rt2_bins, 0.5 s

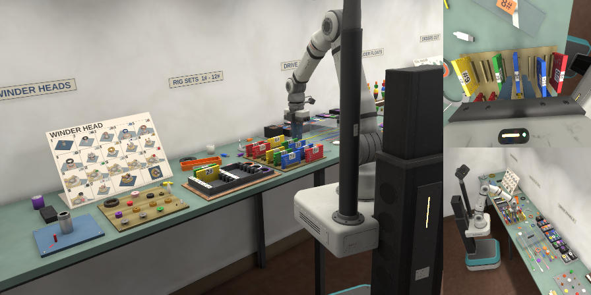R 487 10 83, 0 0 -100, -95 -30 0, 21. Base. Camera -875 728 509, 93 -25 -28, -29 -95 -8

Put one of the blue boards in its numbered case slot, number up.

0 128 128 101 128 128 128 207 128 128 128
